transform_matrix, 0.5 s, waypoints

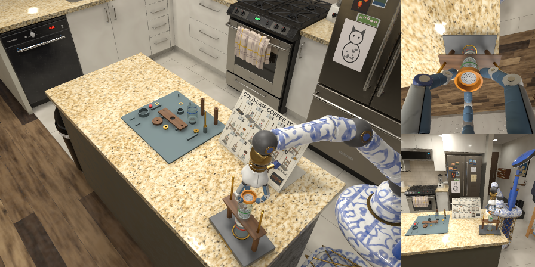R 385 492 252, 3 9 -100, -77 64 3, 49, tips 0 -31 146, 29 17 146, -28 17 146. Base. Camera -14 1045 1163, 56 -47 -68, -65 -76 0
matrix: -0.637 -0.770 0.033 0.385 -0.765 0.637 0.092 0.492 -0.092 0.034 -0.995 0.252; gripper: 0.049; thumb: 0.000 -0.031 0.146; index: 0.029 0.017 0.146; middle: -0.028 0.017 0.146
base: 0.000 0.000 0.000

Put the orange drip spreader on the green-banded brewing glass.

matrix: -0.630 -0.776 0.037 0.384 -0.770 0.630 0.099 0.503 -0.100 0.034 -0.994 0.248; gripper: 0.034; thumb: 0.000 -0.023 0.144; index: 0.019 0.011 0.143; middle: -0.018 0.011 0.143
